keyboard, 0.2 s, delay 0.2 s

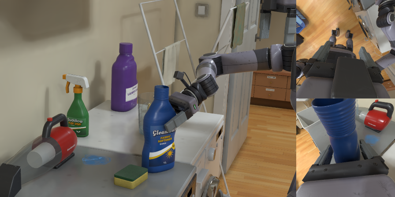R 54 456 1429, -72 45 -53, -60 -1 80, 85. L 375 180 1413, 0 100 0, -45 0 89, 94. Camera 610, 1 26 97, 100 -4 0

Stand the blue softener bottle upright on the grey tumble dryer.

R> d1 r1 w2 z9
